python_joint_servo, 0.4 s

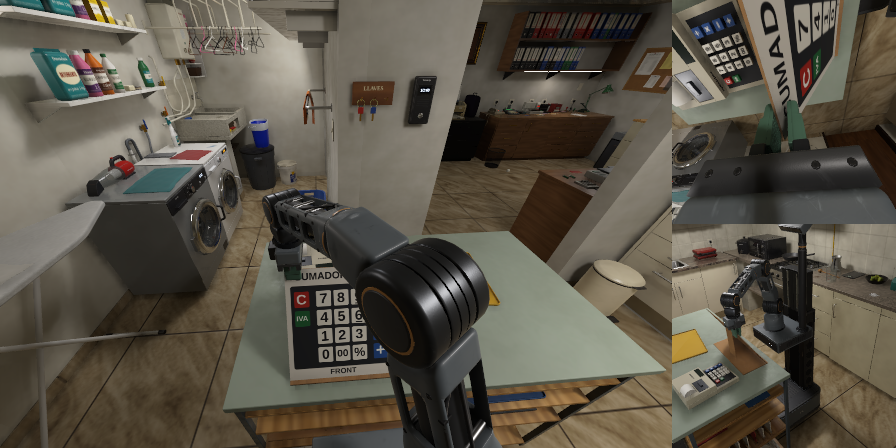R joints -30 18 89 0 75 -59, 455 230 261, -2 -1 -100, -100 2 2, 12. Torso joints 497. Base. Camera 28 159 702, 82 -7 -57, -9 -100 0
arm.servo_j([-0.526, 0.306, 1.550, 0.004, 1.311, -1.031])
arm.gripper.move(0.012)
torso.move(0.497)
base.move(0.000, 0.000, 0.000)

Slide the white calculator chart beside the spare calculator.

arm.servo_j([-0.641, 0.468, 1.322, -0.004, 1.363, -0.910])
arm.gripper.move(0.000)
